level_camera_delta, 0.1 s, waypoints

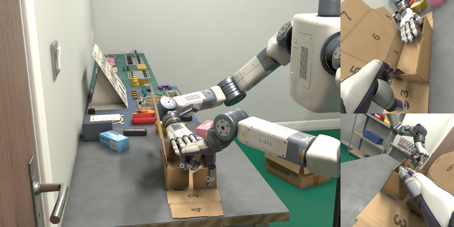R 61 576 1391, 27 90 -33, 19 -38 -90, 29, tips 51 105 74, 27 144 97, 4 153 102, -17 144 97, -40 121 88. L 64 526 1143, -11 99 4, 67 11 -74, 50, tips 15 -3 124, 15 -91 126, 6 -43 74, -10 -40 66, -21 -39 60. Base. Camera 582, -1 28 96, 100 2 0

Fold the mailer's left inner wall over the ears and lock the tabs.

R502513502502501497501t497500502i500500500m500499500l499504493 L505502490505496500501t501500500i501500500m500499499r500500499l500500499 B500499500
